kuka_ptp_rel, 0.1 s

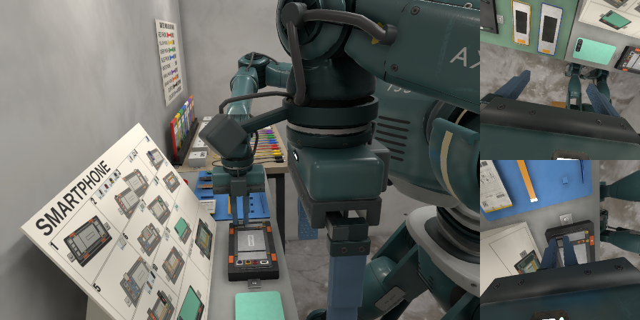R joints 99 31 -110 116 -89 74 -7, 378 -92 864, 0 -1 -100, -100 0 0, 13. L joints 140 79 -112 129 114 -105 52, 300 315 1051, 0 0 -100, 0 -100 0, 110. Torso joints 344. Base. Camera 368 562 1248, 1 -94 -35, -100 1 -5

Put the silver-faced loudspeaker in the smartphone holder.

R: PTP_REL {A1 -0.19, A2 0.52, A3 0.09, A4 0.17, A5 -0.12, A6 -0.44, A7 -0.27}
R: GRIP(8.9)
